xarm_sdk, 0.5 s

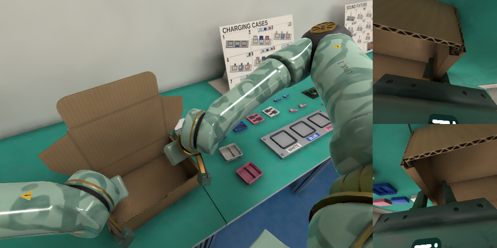R 452 -222 43, 47 -4 -88, 3 100 -2, 34. L 460 -2 32, 49 -1 -87, 3 100 0, 10. Base. Camera 189 -50 467, 57 -44 -69, -61 -79 0
right.set_servo_cartesian([452.0, -222.4, 43.0, -178.4, 28.3, 179.1])
right.set_gripper_position(262)
left.set_servo_cartesian([459.8, -1.6, 31.8, 179.8, 29.4, 178.3])
left.set_gripper_position(75)
base.move(0.0, 0.0, 0.0)

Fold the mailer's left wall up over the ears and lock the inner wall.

right.set_servo_cartesian([452.0, -222.3, 42.1, -178.4, 28.3, 179.1])
left.set_servo_cartesian([460.4, -0.4, 15.5, 179.8, 29.3, 177.8])
left.set_gripper_position(65)
